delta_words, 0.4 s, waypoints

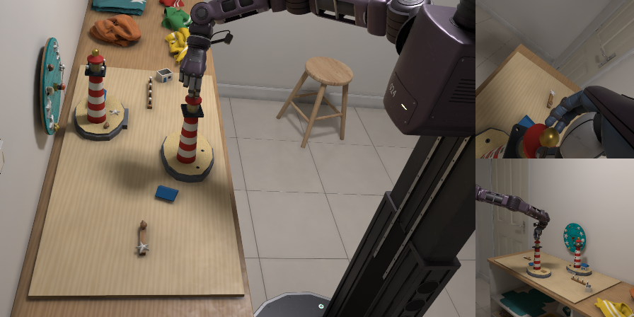R 10 752 1152, 0 100 -1, -10 0 -100, 24, tips 13 21 105, 20 58 105, 5 58 105, -9 34 55, -18 33 50. Base. Camera 1032, 11 64 76, 99 -17 0

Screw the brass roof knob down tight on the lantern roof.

R right 0 ccw 13 close 1t500500500i500500500m500499500r500500500l499500499 B500500500
